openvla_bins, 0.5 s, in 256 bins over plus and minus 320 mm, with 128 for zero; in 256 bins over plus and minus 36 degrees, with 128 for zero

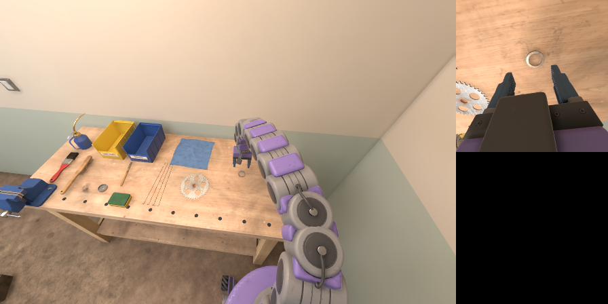R 75 70 996, 0 66 75, 100 6 -6, 67. Base. Head 5 48. Camera 879, 0 -67 -75

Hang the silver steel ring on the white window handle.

130 144 142 128 128 128 180 128 128 128 128 128
